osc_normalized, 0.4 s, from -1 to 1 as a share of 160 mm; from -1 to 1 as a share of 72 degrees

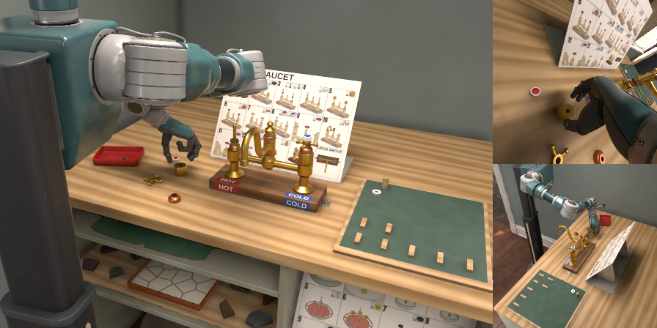R 514 -13 915, 0 0 -100, 60 -80 0, 45, tips 15 17 125, 24 76 125, 6 77 125, -10 39 64, -22 39 59. Base. Camera -636 -498 1512, 87 22 -45, 25 -97 2

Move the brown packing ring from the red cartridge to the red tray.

[-0.010, -0.164, 0.442, 0.000, 0.000, 0.000, 0.06, 0.000, 0.000, 0.000, 0.000, 0.000, 0.000, 0.000, 0.000, 0.000, 0.000, 0.006, 0.005, 0.000, 0.000, 0.000, 0.000, 0.000, 0.000]
